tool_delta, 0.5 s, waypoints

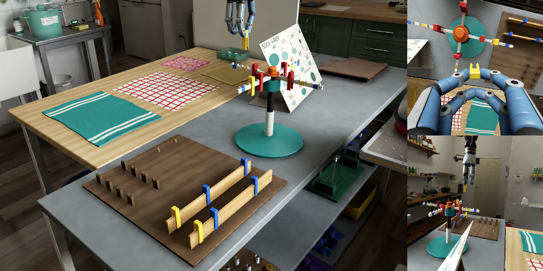R 101 255 1096, 0 100 -1, -50 -1 -86, 11, tips 18 -13 145, 18 13 146, -18 5 143, -18 -4 143. Base. Camera 1499, -2 49 87, 100 4 0

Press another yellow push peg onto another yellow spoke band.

R466428559500499527489t500531481i500455468m500464472r500536472 B500500500
